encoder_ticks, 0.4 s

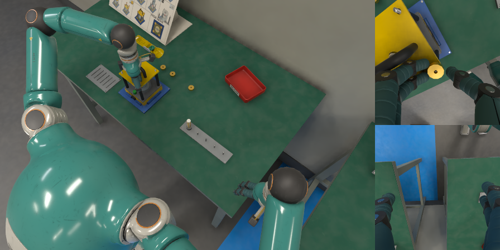R joints 115 127 -55 119 122 -108 -62, 322 -427 203, 1 1 -100, 0 100 1, 126, tips 0 -75 146, 12 74 147, -12 74 147. L joints 140 77 -81 120 -63 93 -50, 417 163 151, 0 0 -100, -56 -83 0, 24, tips 0 21 145, 12 -20 147, -12 -20 146. Torso joints 322. Base. Camera 98 -376 968, 33 31 -89, 65 -76 -2
3356,3492,1426,3406,3438,819,1348,126,0,-75,146,12,74,147,-12,74,147,3643,2924,1130,3414,1331,3109,1481,24,0,21,145,12,-20,147,-12,-20,146,322,0,0,2048

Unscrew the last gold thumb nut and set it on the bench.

3356,3492,1426,3406,3438,819,1348,126,0,-75,146,12,74,147,-12,74,147,3643,2924,1130,3414,1331,3109,1481,17,0,17,145,12,-16,147,-12,-16,146,322,0,0,2048
